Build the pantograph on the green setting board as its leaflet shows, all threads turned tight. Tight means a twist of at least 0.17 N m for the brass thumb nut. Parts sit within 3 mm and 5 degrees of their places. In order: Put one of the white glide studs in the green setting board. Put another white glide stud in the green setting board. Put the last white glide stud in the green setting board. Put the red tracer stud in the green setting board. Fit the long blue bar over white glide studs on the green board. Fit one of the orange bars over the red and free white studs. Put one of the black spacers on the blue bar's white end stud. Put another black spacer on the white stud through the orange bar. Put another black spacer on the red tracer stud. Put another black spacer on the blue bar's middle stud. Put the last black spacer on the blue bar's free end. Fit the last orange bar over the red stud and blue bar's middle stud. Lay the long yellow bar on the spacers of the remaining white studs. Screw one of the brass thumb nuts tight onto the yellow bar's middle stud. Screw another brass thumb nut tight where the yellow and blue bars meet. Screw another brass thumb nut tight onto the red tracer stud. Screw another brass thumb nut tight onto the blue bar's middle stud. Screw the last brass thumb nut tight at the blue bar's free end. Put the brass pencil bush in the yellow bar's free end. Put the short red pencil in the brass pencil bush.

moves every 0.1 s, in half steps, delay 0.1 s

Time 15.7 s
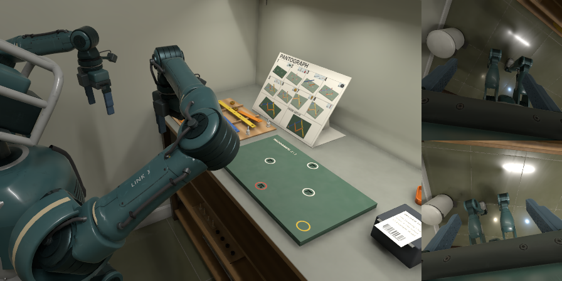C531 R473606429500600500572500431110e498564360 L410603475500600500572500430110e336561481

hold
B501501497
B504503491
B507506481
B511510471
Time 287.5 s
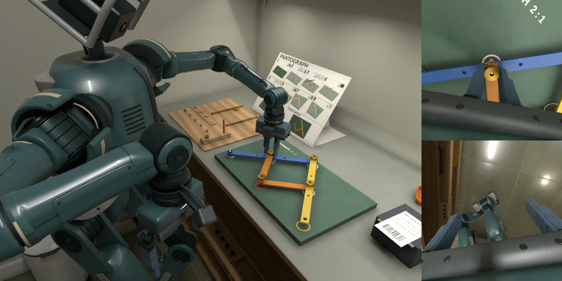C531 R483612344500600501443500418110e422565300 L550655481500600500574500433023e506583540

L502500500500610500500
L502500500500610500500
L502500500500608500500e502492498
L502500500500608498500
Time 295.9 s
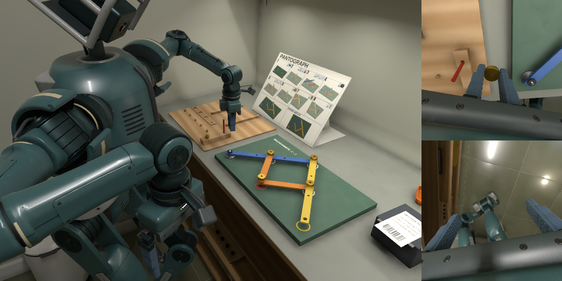C531 R483612344500600500443500418110e422565300 L517647513501600501520501402024e463574566

L488514397500456500500
L490516422500468500500e575508471
L492518448498478500500
L496514473498488500500
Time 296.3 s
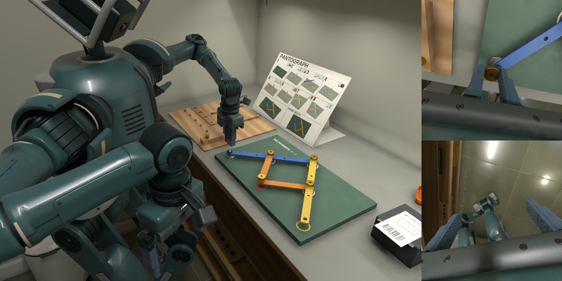C531 R483612344500600501443500418110e422565300 L514651493501600501547500412024e482577559

L498508490
hold
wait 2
L500502500
L500506502
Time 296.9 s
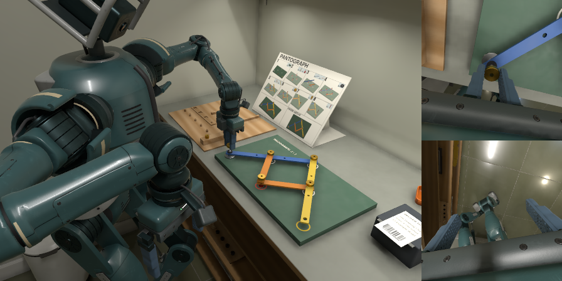C531 R483612344500600501443500418110e422565300 L514652490501600500551500414024e485577558

L500510502
L500510500
L500510498
L500510500
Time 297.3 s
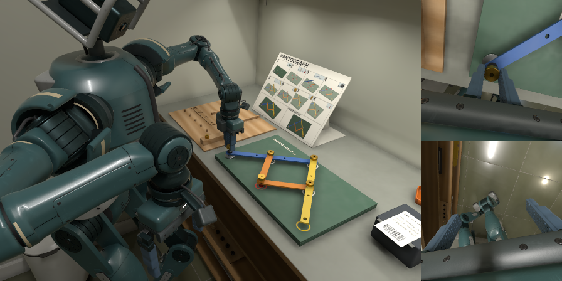C531 R483612344500600501443500418110e422565300 L514654491501600500550500414024e486578557

L500508500
hold
hold
hold
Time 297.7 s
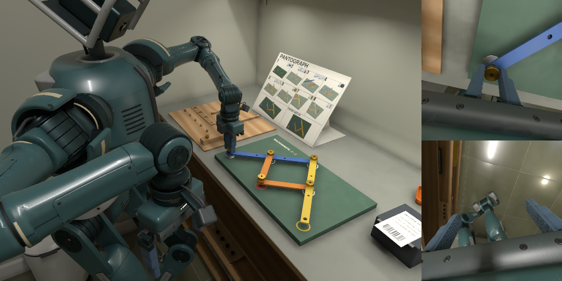C531 R483612344500600501443500418110e422565300 L514656490501600500550500414024e486578557

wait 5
L500500500500546500500
L500500500500592500500
L500500500500608500500
L500500500500610500500
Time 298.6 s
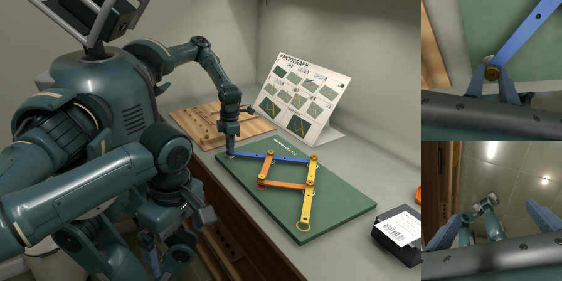C531 R483612344500600501443500418110e422565300 L514656490501600500508500400024e486578557

L500500500500610500500
L500500502500610500500e500492502
L500500502500612500500
L500500502500612500500
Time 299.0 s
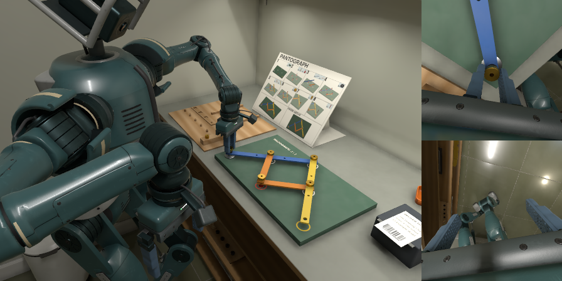C531 R483612344500600501443500418110e422565300 L514656490501600499432500427024e486578557

L500500502500612500500
L500500502500610500500
L500500502500610500500
L500500500500612500500e504492501
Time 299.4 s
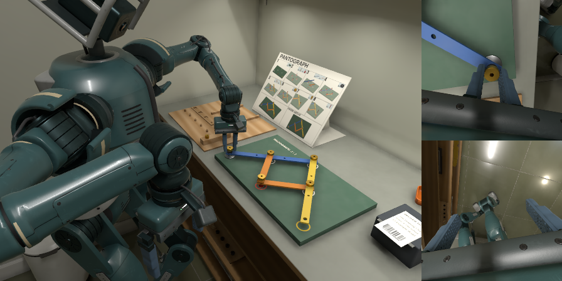C531 R483612344500600501443500418110e422565300 L514656490500600499401500514024e486578557

L500500500500612500500
L500500500500610500500
L500500500500610498500
L500500500500612498500
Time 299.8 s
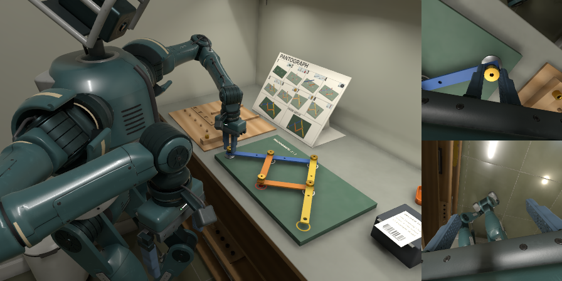C531 R483612344500600501443500418110e422565300 L514656491499600499435500576024e487577557

L500500500500612500500
L500500500500610500500e504494499
L500500500500612500500
L500500500500612500500
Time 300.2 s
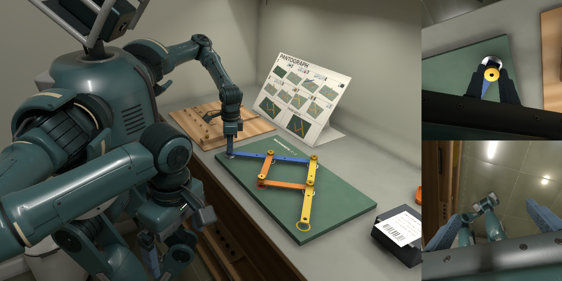C531 R483612344500600501443500418110e422565300 L514656491499600500525500597024e487576556

L500500500500612500500
L500500500500604500500
L500500500500564500500
L500500500500524500500
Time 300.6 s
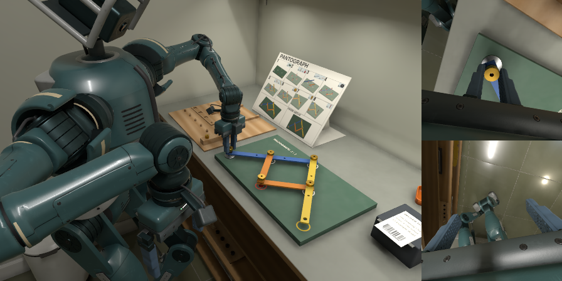C531 R483612344500600501443500418110e422565300 L514656491500600501579500561024e488576556

hold
hold
L500500500500500500510
L500500500500500500509
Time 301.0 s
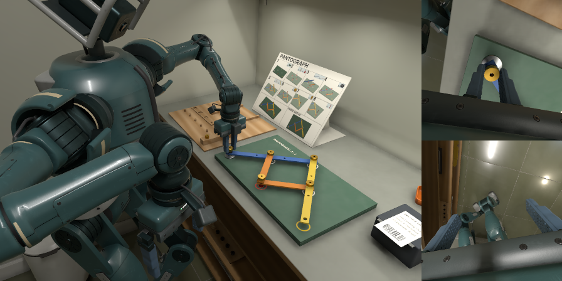C531 R483612344500600501443500418110e422565300 L514656491500600501582500557024e488576556

hold
hold
L500500500500492500500
L500500500500452500500e502494500
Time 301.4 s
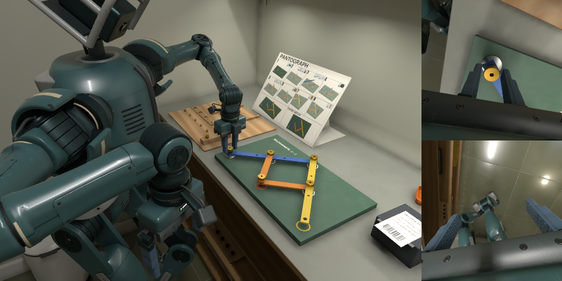C531 R483612344500600501443500418110e422565300 L514656491500600501582500558033e488576556

L500500500500408500500
L502498500500390500500
L500500500500384500500
L500500500500384498500
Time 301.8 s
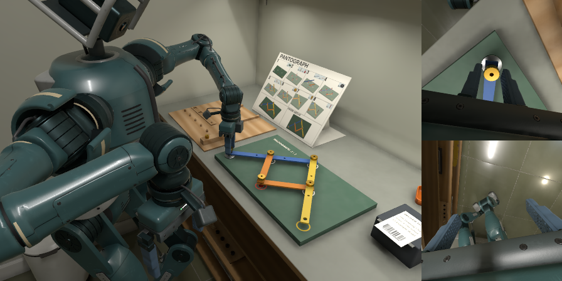C531 R483612344500600501443500418110e422565300 L514656491499600500516500599033e487576557

L500500500500386500500
L500500500500384500500e497500504
L500500500500384500500
L500498500500384500500
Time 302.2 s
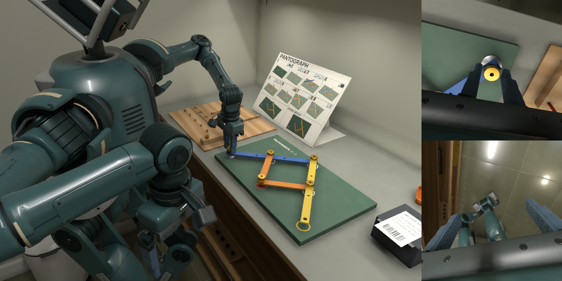C531 R483612344500600501443500418110e422565300 L514656491500600500444500583033e487577557

L500500500500384500500
L500500500500384500500e500500500
L500500500500384500500
L500500500500384500500
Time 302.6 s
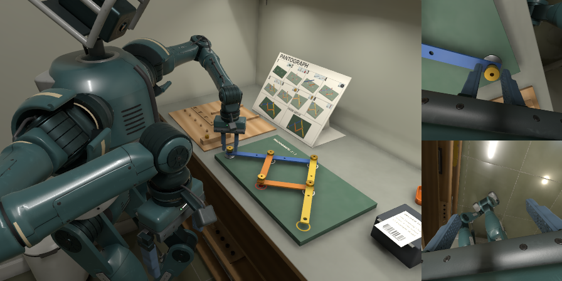C531 R483612344500600501443500418110e422565300 L514656490500600500400500497033e486578557

L500500500500386500500
L500500500500386500500e502498498
L500500500500386500500
L500498500500384500500
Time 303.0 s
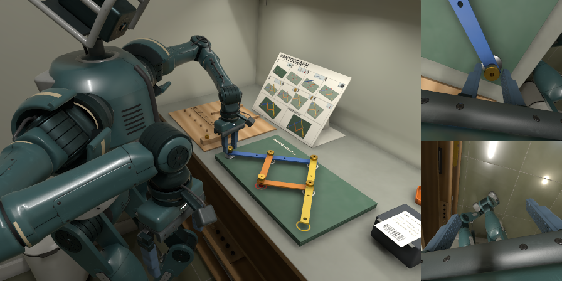C531 R483612344500600501443500418110e422565300 L514656490501600500437500422033e486578557

L500500500500384502500
L500500500500384500500
L500500500500386500500
L500500500500384500500e500498502
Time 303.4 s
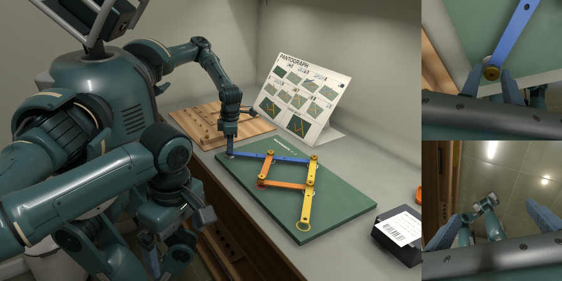C531 R483612344500600501443500418110e422565300 L514655490500600500519500402033e486579557

L500500502500382500500
L500500500500384500500
L500500500500384500500
L500500500500384500500
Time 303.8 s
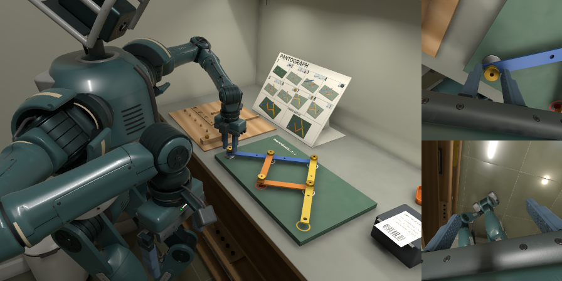C531 R483612344500600501443500418110e422565300 L514656491500600500583500444033e486579557

L500500500500394500467
L500500500500432500500e502494500
hold
hold
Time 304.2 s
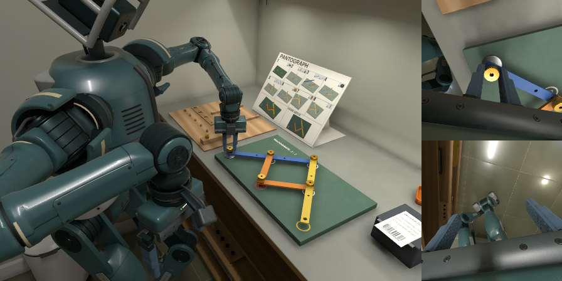C531 R483612344500600501443500418110e422565300 L514656491500600500600500503024e486579557

L500500500500508500500
L500500500500548500500
L500500500500592500500
L500500500500612500500
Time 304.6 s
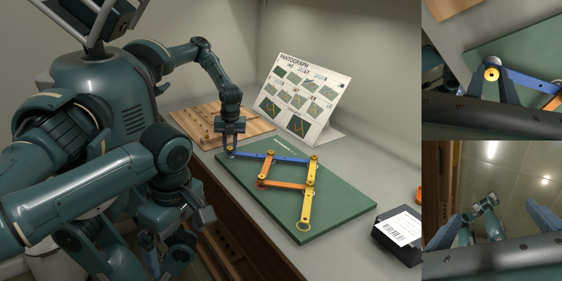C531 R483612344500600501443500418110e422565300 L514656491500600500597500478024e486579557

L500500500500616500500
L500500500500618500500
L500500500500616500500
L500500500500614500500e502490502
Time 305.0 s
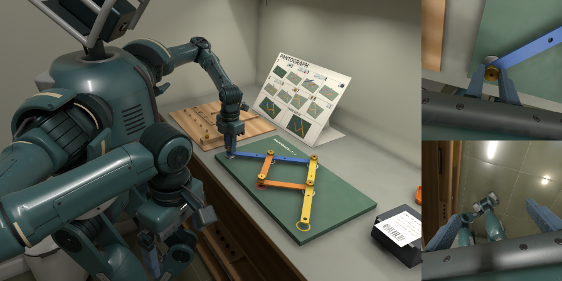C531 R483612344500600501443500418110e422565300 L514656491500600500545500411024e486579557

L500500500500614500500
L500500500500616500500
L500500500500616500500
L500500502500616500500
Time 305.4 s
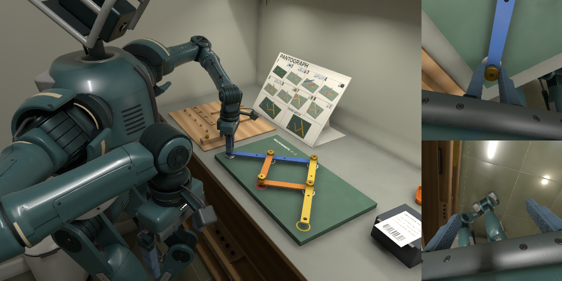C531 R483612344500600501443500418110e422565300 L514656490500600500450500413024e486578557

L500500502500616500500
L500500502500614500500
L500500502500614500500e502494498
L500500502502616500500
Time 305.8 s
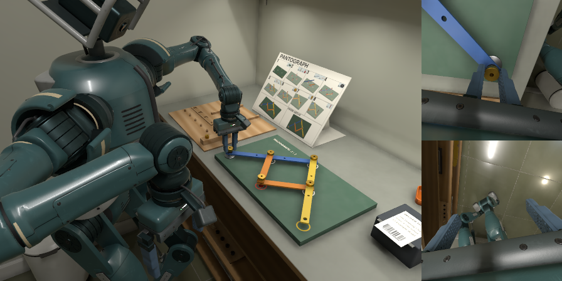C531 R483612344500600501443500418110e422565300 L514656490500600499404500472024e486578557

L500500502502616500500
L500500502500616500500
L502500502500614500500
L502500502502616500500e506490499
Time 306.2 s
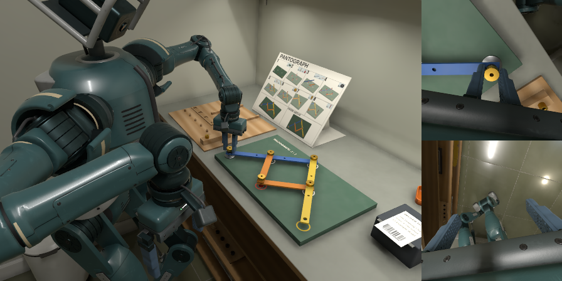C531 R483612344500600501443500418110e422565300 L514656490500600499417500556024e486577557

L502500502500616500500
L502500502500616500500
L502500500500614498500
L502500500500616498500
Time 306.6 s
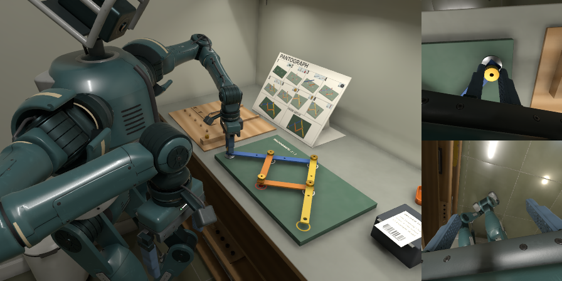C531 R483612344500600501443500418110e422565300 L514656491500600500491500600024e487576557

L502500500500618498500
L502500500500616500500
L502500500500608500500e504494499
L502500500500568498500
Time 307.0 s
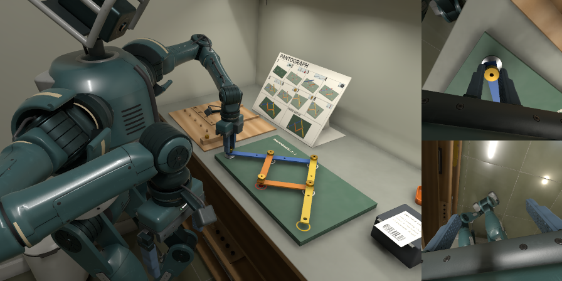C531 R483612344500600501443500418110e422565300 L514656491500600500570500571024e487576557

hold
L502500498500504500500
hold
hold
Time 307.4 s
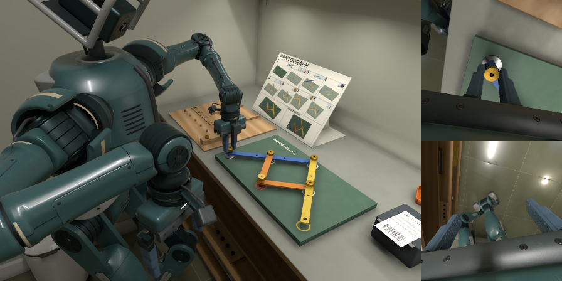C531 R483612344500600501443500418110e422565300 L514656491500600500583500556024e487576556

L502500500498500498510
hold
L502500498500498500500
hold
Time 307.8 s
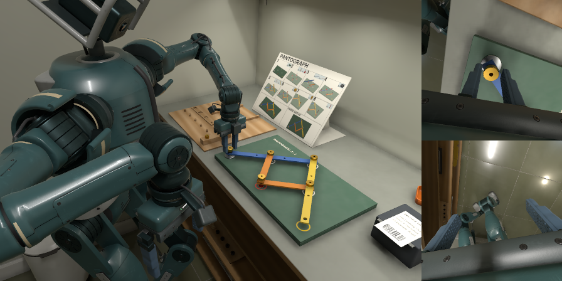C531 R483612344500600501443500418110e422565300 L514656491500600500583500556034e487576557

L498500500500492500500
L498500502500452500500
L500500500500408500500
L500500500500386500500
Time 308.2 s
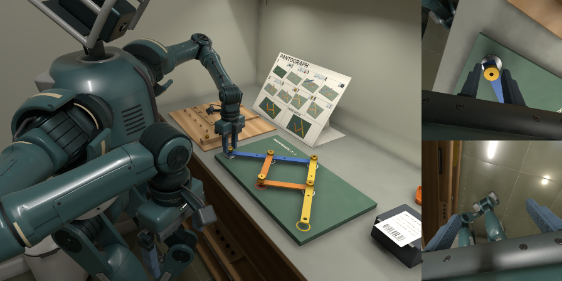C531 R483612344500600501443500418110e422565300 L514656491500600500566500575034e487576557

L500500500500384500500e500500500
L498500500500384500500
L500500500500384500500
L500500500500384500500
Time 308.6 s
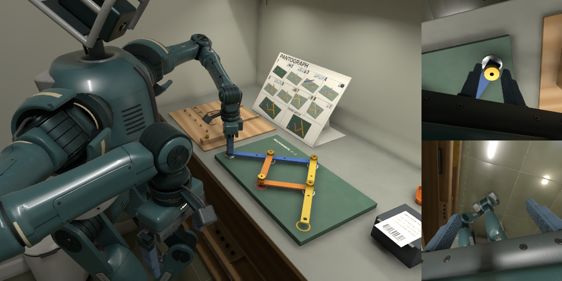C531 R483612344500600501443500418110e422565300 L514656490500600500475500597034e487577557

L500500502500382500500
L500500500500384500500e502496500
L500500500500384500500
L502500500500382500500
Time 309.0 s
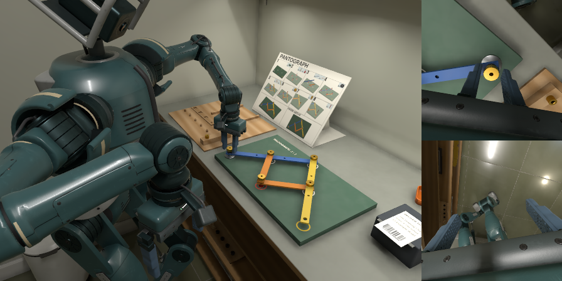C531 R483612344500600501443500418110e422565300 L514656491501600500409501541034e487577557

L500502500500384502500
L500500500500384500500
L500500500500386500500
L500500500500384500500
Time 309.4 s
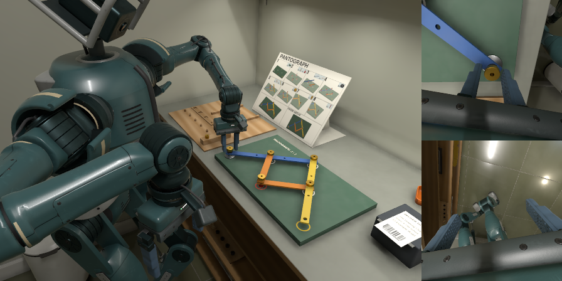C531 R483612344500600501443500418110e422565300 L514656491500600500406500466034e486578557

L500500500500384500500e500498502
L500500500500382500500
L500500500500386500500
L500500500500384500500
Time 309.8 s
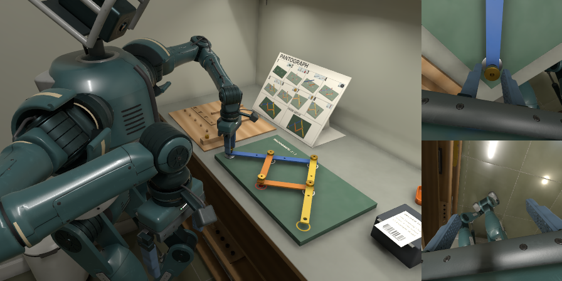C531 R483612344500600501443500418110e422565300 L514656491500600500467500406034e486578557

L500500500500384500500
L500500500500382500500e502498498
L500500500500384500500
L500500500500386500500
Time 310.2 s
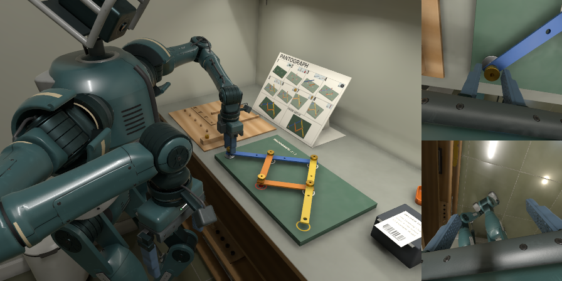C531 R483612344500600501443500418110e422565300 L514656491500600500551500414034e486579557

L498500500500384500500
L500500500500384498500
L500500500500392500466
L500500500498434500500
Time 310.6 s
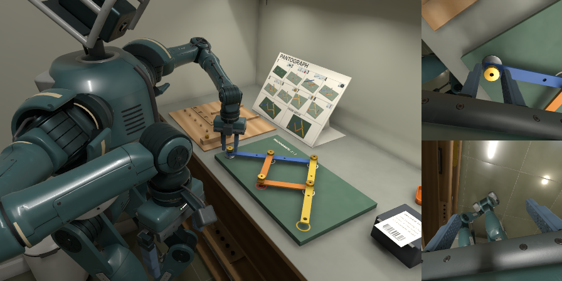C531 R483612344500600501443500418110e422565300 L514656491500600500600500494029e486580557

L500500500500478500500
hold
L500500500500508500500
L500500500500550500500e502494500
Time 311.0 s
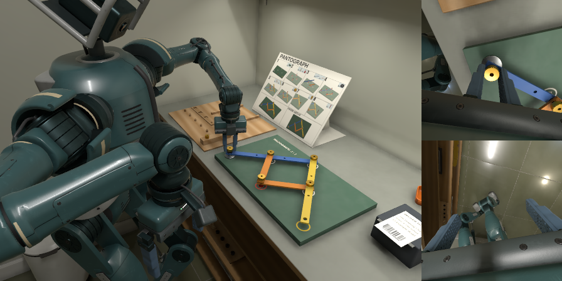C531 R483612344500600501443500418110e422565300 L514656491500600500600500503023e486580557

L500500500500594500500
L500500500500612500500
L500500500500616500500
L500500500500616500500
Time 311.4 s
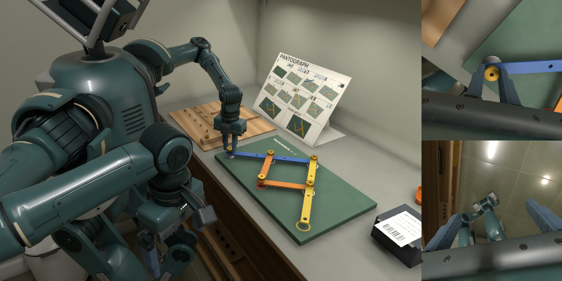C531 R483612344500600501443500418110e422565300 L514656491500600500579500439023e486579557

L500500500500614500500e502490502
L500500500500614500500
L500500500500616500500
L500500500500616500500
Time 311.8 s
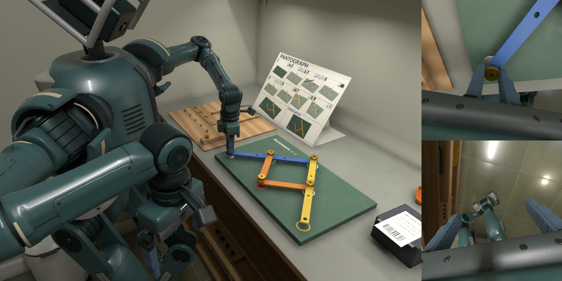C531 R483612344500600501443500418110e422565300 L514656490500600500504500400023e486578557

L500500500500616500500
L500500500500616500500
L500500502500616500500
L500500502500616500500e502490500
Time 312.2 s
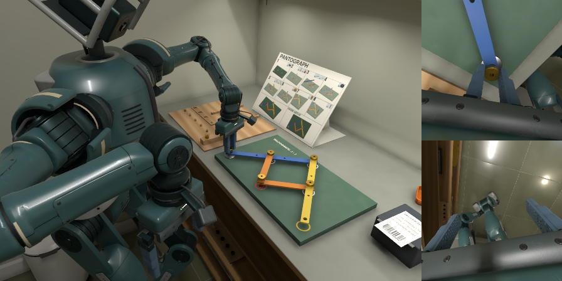C531 R483612344500600501443500418110e422565300 L514656490500600500425500433023e486578557

L500500502500614500500
L500500502500616500500
L500500502500616500500
L500500502502616500500
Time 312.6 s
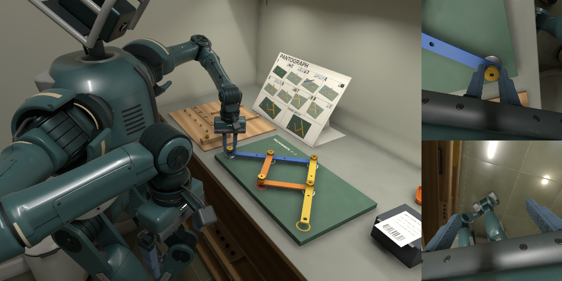C531 R483612344500600501443500418110e422565300 L514656490500600500401500515023e486577557

L502500502502616500500
L502500502500614500500
L502500502500616500500e504490499
L502500500500616500500
